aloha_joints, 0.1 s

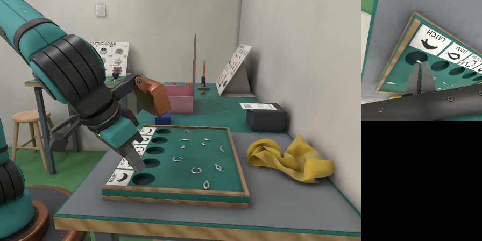R joints 12 -4 120 32 61 -90, 613 -12 58, 21 43 -88, -89 45 1, 4. Camera 870 -389 303, -37 87 -32, 92 40 1
[0.209, -0.075, 2.096, 0.556, 1.060, -1.576, 0.04]

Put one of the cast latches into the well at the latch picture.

[0.206, -0.043, 2.085, 0.566, 1.046, -1.614, 0.06]
